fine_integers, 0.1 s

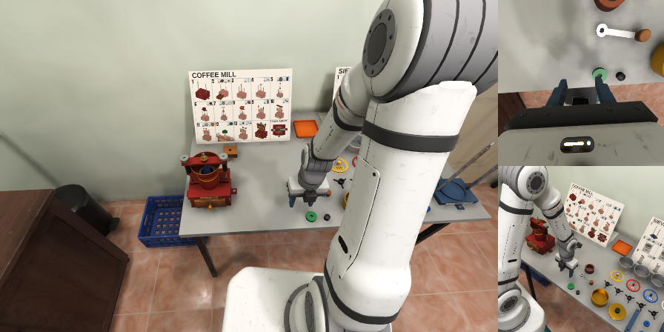R 388 18 79, 0 1 -100, 14 -99 -1, 52. Base. Camera 0 157 731, 63 5 -78, 8 -100 0
38842,1836,7853,-31235,-2229,9,5178,0,0,0

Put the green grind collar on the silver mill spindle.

38200,-1692,5408,-31293,-2212,-1,5178,-11,1,-5
